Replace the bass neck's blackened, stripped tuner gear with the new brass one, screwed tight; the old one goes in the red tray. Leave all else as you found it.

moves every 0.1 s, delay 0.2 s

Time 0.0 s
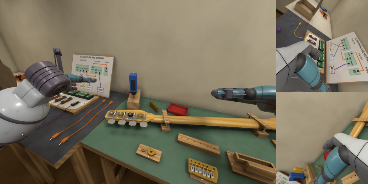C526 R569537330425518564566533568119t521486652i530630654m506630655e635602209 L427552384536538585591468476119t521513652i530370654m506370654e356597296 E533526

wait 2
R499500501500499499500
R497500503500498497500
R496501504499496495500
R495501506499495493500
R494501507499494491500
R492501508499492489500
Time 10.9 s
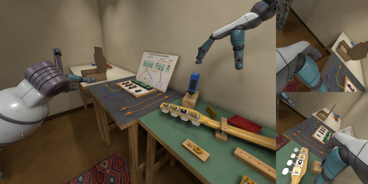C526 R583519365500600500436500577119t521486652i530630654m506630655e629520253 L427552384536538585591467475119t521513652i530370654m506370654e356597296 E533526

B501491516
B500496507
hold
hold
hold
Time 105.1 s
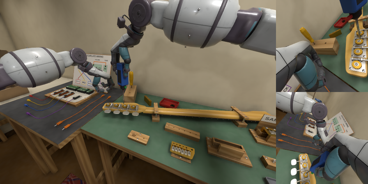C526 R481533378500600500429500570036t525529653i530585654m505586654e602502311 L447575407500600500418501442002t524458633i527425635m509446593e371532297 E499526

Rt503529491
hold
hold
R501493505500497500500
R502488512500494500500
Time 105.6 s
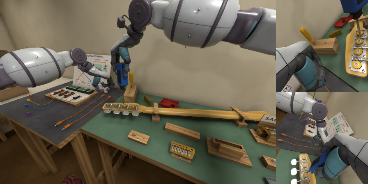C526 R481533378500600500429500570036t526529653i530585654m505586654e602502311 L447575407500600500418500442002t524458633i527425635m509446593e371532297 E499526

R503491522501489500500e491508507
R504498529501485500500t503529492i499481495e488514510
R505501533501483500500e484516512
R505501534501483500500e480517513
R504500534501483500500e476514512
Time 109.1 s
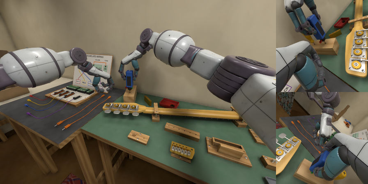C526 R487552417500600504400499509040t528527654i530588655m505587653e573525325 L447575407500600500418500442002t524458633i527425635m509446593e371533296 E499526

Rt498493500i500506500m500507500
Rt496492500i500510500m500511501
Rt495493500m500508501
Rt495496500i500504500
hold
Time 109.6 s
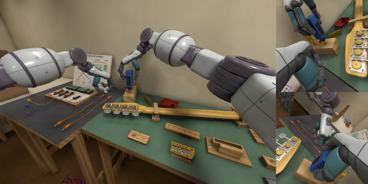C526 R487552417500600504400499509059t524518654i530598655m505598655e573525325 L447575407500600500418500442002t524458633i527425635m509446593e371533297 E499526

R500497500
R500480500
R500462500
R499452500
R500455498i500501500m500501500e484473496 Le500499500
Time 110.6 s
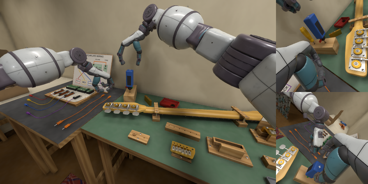C526 R490526410495600502402495518075t521510654i530606655m505606655e578513322 L447574407502600500421502439005t524460633i526423635m509446593e369532295 E499526

R513500478496515509500 L489491494500485489500t501510500i499490500e480499480
R513500478495515510500 L490491494499485489500t500510501i498490501
R514500478495515510500 L491491495499485490500t497511507i497490507
R515502478495515510500 L491493494499485490500t496511513i498493510
R514500479495515509500e541504478 L491492494500485490500t498509514i498490515
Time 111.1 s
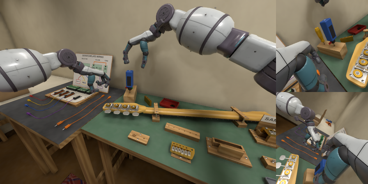C526 R498527398478598499414481548081t522507654i530608655m505608655e605519315 L442569404521598503444514418033t522478639i523405641m509446593e359533286 E499526

R514500479495516509500e539501477 L490491494500485490500t500508511i499490512
R513499477495515509500e538501475 L490491494500485490500t503507506i500494506
R514500478496515509500 L491491494500485490500t502505503i500496502
R514501478496515509500 L492492493500485490500t502503501
R514501478495515509500 L492492493500485490500t501503500e487497480
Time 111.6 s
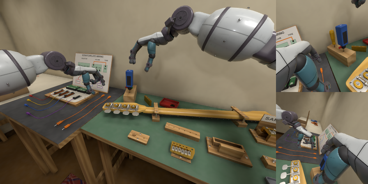C526 R504526388463593499433474569081t522507654i530608655m505608655e626519302 L439564401535593510470522407050t523490653i522393654m509446593e351533275 E499526

R512500480496514508500 L491492494499485490500t498502500e489495482
R507500487497509505500 L491491494499485490500
L491493493499485490500
R500501501 L491493494500485490500
L492493495500486491500
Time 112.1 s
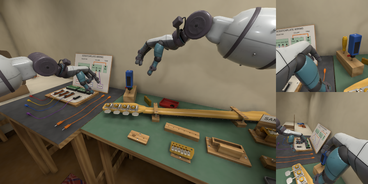C526 R508526380453588503451471582081t522507654i530608655m505608655e637520293 L434559398549584522504523403054t522493653i522391655m509446593e345532266 E499526

L495495496500492494500
L499498498500497498500
R500500500
hold
hold
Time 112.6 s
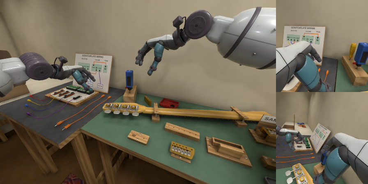C526 R509526380453588502451472582081t522507654i530608655m505608655e637520293 L432558397552581528516523404054t522493653i522391655m509446593e343533262 E499526

hold
hold
R500500501
hold
hold
hold
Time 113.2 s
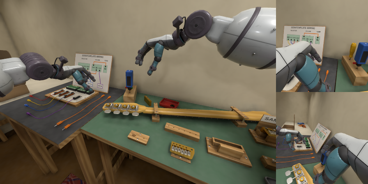C526 R508526380453588502451472582081t522507654i530608655m505608655e637520293 L432558397552581528516523404054t522493653i522391655m509446593e343533262 E499526

hold
hold
hold
hold
hold
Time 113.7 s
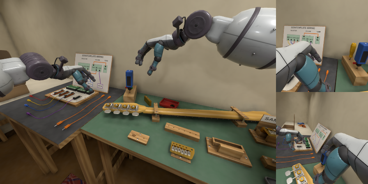C526 R508526380453588502451472582081t522507654i530608655m505608655e637520293 L432558397552581528516523404054t522493653i522391655m509446593e343533262 E499526

hold
hold
hold
hold
hold
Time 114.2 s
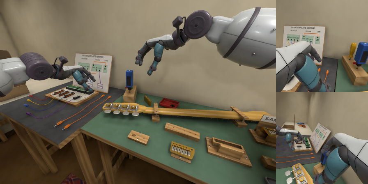C526 R508526380453588502451472582081t522507654i530608655m505608655e637520293 L432558397552581528516523404054t522493653i522391655m509446593e343533262 E499526

done
